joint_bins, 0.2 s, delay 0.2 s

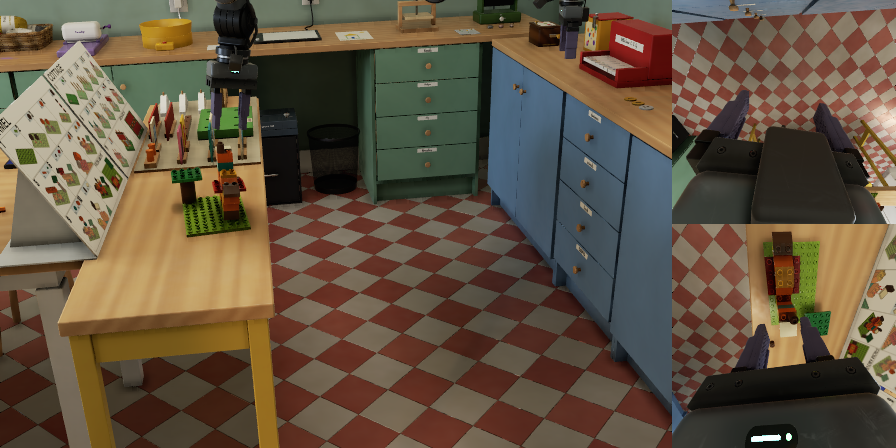R joints -49 80 -94 99 51 -21 -42, -278 -526 947, -11 -14 -98, -87 -47 17, 45. L joints 12 -2 -10 88 2 -100 8, 495 170 946, 0 0 -100, 0 -100 0, 94. Torso joints 607. Base. Camera 155 -2036 1389, -13 91 -40, 99 13 -4

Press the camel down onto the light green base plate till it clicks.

132 122 120 120 136 131 137 122 128 128 128 128 128 128 128 255 127 128 128 128
